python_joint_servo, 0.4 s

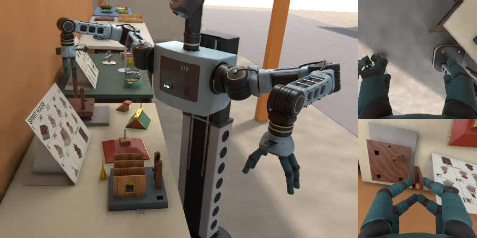R joints 78 124 -68 108 102 -100 -75, 226 -572 1028, 0 2 -100, 49 87 2, 11, tips 19 -13 129, 19 15 131, -19 5 127, -19 -5 127. L joints 56 116 -53 114 -75 89 -87, 303 505 1007, 0 0 -100, 0 -100 0, 112, tips 19 66 131, 19 -66 131, -19 -66 131, -19 66 131. Torso joints 667. Base. Camera 1068 800 1500, -71 -58 -40, -65 75 6
right.servo_j([1.364, 2.168, -1.182, 1.885, 1.772, -1.744, -1.306])
right.gripper.move(0.011)
right.move_thumb(0.019, -0.013, 0.129)
right.move_index(0.019, 0.015, 0.131)
right.move_middle(-0.019, 0.005, 0.127)
right.move_ring(-0.019, -0.005, 0.127)
left.servo_j([0.977, 2.022, -0.928, 1.991, -1.305, 1.558, -1.522])
left.gripper.move(0.112)
left.move_thumb(0.019, 0.066, 0.131)
left.move_index(0.019, -0.066, 0.131)
left.move_middle(-0.019, -0.066, 0.131)
left.move_ring(-0.019, 0.066, 0.131)
torso.move(0.667)
base.move(0.000, 0.000, 0.000)

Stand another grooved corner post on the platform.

right.servo_j([1.290, 1.946, -1.289, 1.372, 1.670, -1.613, -1.472])
right.gripper.move(0.000)
right.move_thumb(0.019, 0.015, 0.113)
right.move_index(0.019, -0.029, 0.095)
right.move_middle(-0.019, -0.026, 0.101)
right.move_ring(-0.019, 0.026, 0.101)
left.servo_j([0.977, 2.021, -0.928, 1.991, -1.306, 1.558, -1.522])
